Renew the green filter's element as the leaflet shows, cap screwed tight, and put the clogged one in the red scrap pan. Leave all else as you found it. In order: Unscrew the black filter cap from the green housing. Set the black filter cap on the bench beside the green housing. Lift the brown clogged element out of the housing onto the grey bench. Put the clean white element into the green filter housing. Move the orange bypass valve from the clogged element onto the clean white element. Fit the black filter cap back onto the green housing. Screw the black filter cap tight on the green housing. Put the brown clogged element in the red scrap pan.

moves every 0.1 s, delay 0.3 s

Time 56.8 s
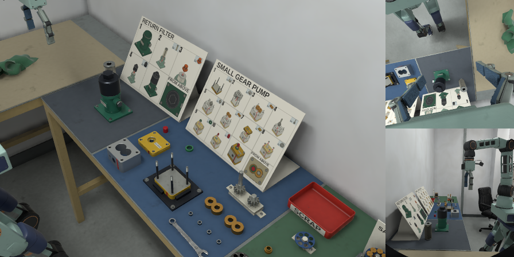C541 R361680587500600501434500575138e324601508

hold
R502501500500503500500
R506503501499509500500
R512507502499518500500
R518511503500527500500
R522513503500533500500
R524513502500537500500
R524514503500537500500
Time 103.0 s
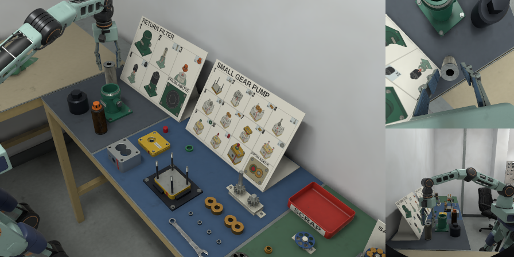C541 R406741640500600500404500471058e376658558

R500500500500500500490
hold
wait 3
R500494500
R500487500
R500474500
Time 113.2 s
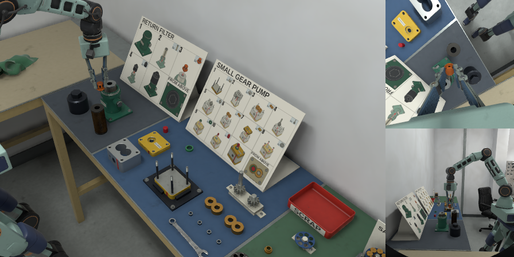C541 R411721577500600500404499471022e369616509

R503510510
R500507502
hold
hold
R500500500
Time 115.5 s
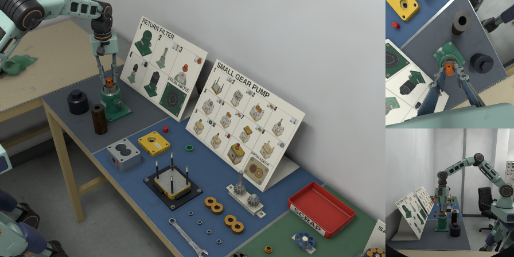C541 R414730595500600500404500472032e378627522

R500496500e502501496
R500490500e500499496
R496484500500497500540
R488479501500493500540
R479483501500489500540
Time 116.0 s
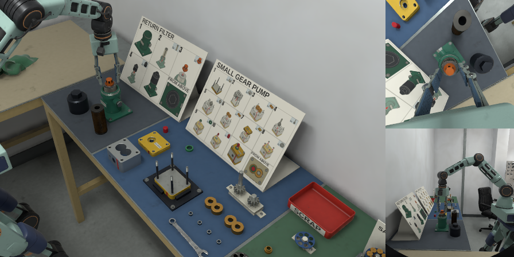C541 R414730595500600500404500472051e378627521

R472491502500484500540
R468499503500482500540
R466501503500481500530
R466501503500481500500
R466501502500481500500
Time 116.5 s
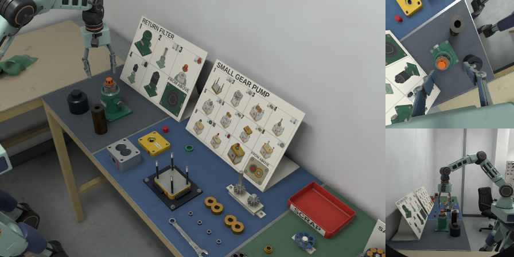C541 R406722595500600500410501456088e373622519

R467503503500481501500
R471507502500482501500
R477514502500482500500
R483521502500481500500
R488526501500482501500
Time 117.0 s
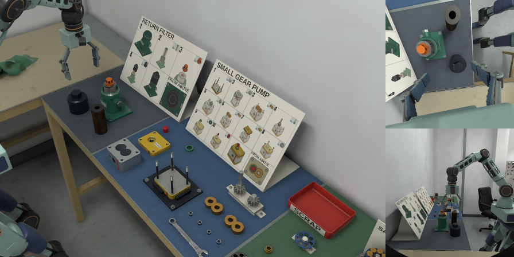C541 R388723596501600500431501427118e368618518

R492530501500483501500
R495528500500488500500
R497522500501494500500
R499513500501498500500
R500505500
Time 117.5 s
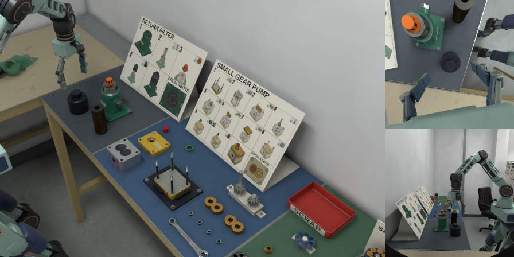C541 R379735597500600500460500408118e372622521

hold
hold
hold
hold
hold
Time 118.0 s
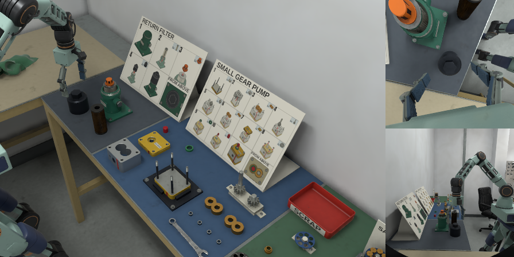C541 R379742597500600500465500406118e374624523

hold
R500502500500495500494
R501504500500489500500e508506499
R501506500500485500500e510508498
R501507500500483500500e509508499
R500514500500485500500e509509503
R500522500500490500500e510511506
R500527500500495500500
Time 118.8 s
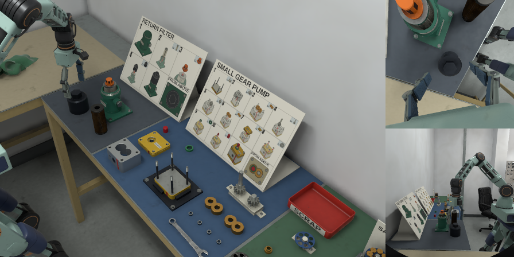C541 R379743597500600500478500402112e376626522

R500527500
R500522500
R499514500
R500507500
hold
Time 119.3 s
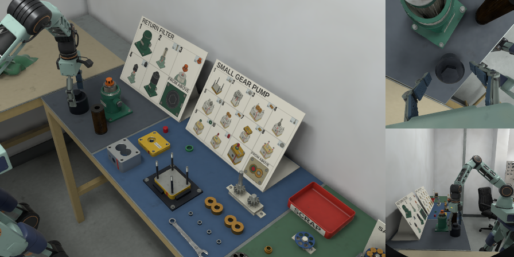C541 R379755597500600499495499400112e381632526

R500500500
R500499500501500500460
R500500500500500500460
R500500500500500500460
R500500500500500500460
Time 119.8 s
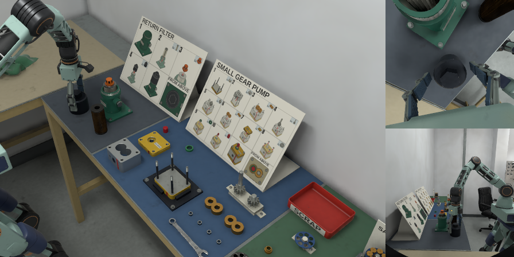C541 R379759597500600500495500400112e382634528

R500500500500500500460
R500500500500500500460
R500500500500500500490
R500500500500500500490
R500500500500500500490
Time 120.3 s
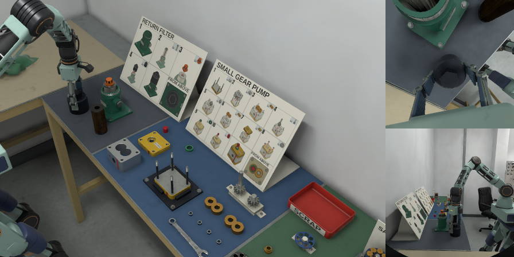C541 R379759597500600500495500400081e382634528

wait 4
R500493500500498500500
R500485500500496500500
R500473500500491500500
R500462500500485500500
R501457500500482500500
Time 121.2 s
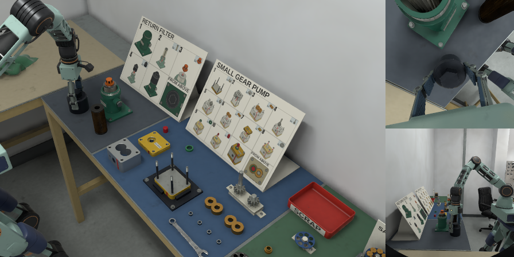C541 R379757597500600500497500400081e382633527

R501455500500481500500
R501456500500481500500
R501458500500481500500
R506461500500481500500e500495485
R511467499500481500500
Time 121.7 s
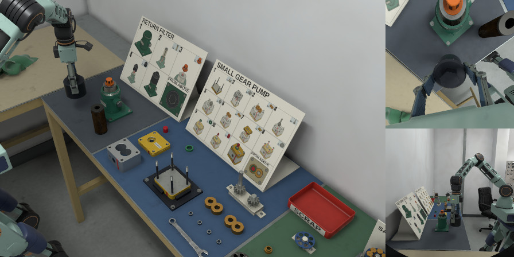C541 R379736597500600500526500403081e379627519

R519474499501481500500
R525479498501481500500
R533486497500481500500
R538492497500481499500
R542496497500481499500
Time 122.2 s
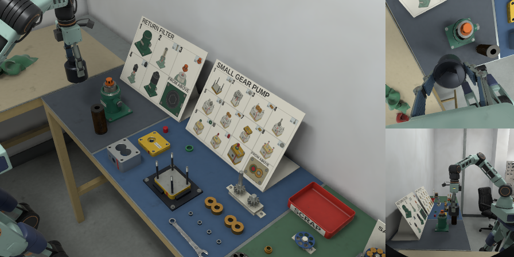C541 R385718597500600500559500419081e379624512

R543497496500481499500
R539501496500481500500
R534506497501481499500
R523517498501482499500
R512525499500484499500
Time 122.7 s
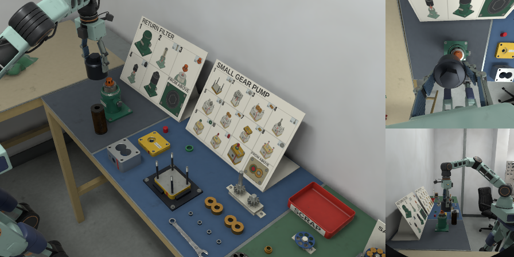C541 R406715595500600500584500445081e387632509

R504524500500490499500
R500516501500496500500
R499507500
hold
hold
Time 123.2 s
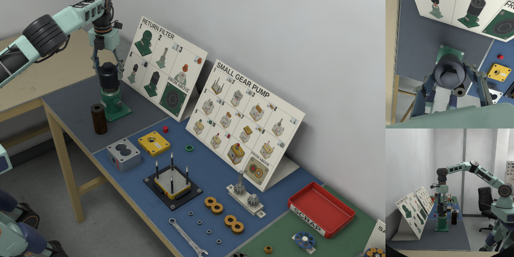C541 R415726595500600500595500469081e394640509

hold
R500499500
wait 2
R499503500
R498507499501499500500
R498509499e504505497
R499508499
R499507500
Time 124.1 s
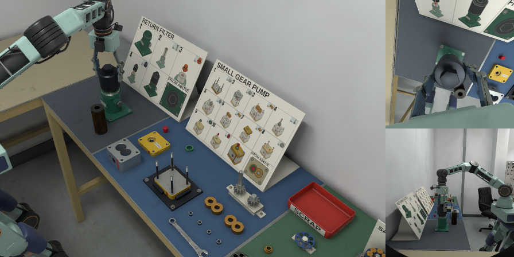C541 R415728595500600500595500470081e394642510

R500506500
R500503500
hold
hold
R500501500500523500500
